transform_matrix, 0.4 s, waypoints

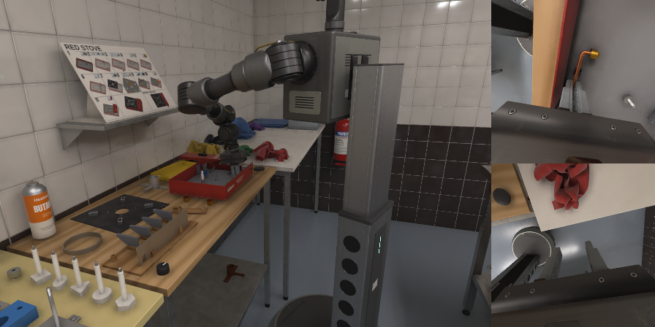R 404 -382 258, 16 -6 -99, 39 -91 12, 45. L 433 107 36, -15 -6 -99, 91 38 -16, 5. Camera -502 1033 513, 66 -69 -30, -73 -68 -2
right matrix: 0.908 0.388 0.159 0.404 0.401 -0.914 -0.061 -0.382 0.122 0.120 -0.985 0.258; gripper: 0.045
left matrix: -0.388 0.909 -0.150 0.433 0.922 0.384 -0.060 0.107 0.003 -0.161 -0.987 0.036; gripper: 0.005

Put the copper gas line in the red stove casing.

right matrix: 0.908 0.388 0.160 0.403 0.401 -0.914 -0.061 -0.381 0.122 0.120 -0.985 0.258
left matrix: -0.388 0.909 -0.150 0.432 0.922 0.383 -0.061 0.109 0.002 -0.162 -0.987 0.033; gripper: 0.000
